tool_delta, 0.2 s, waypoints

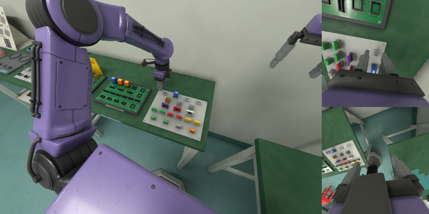R 405 221 304, 0 100 0, 89 0 -46, 94. L 4 470 479, -1 100 0, 35 1 94, 36. Camera 541, 0 82 58, 100 0 0

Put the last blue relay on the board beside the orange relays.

R500500500 L438506500500499500500
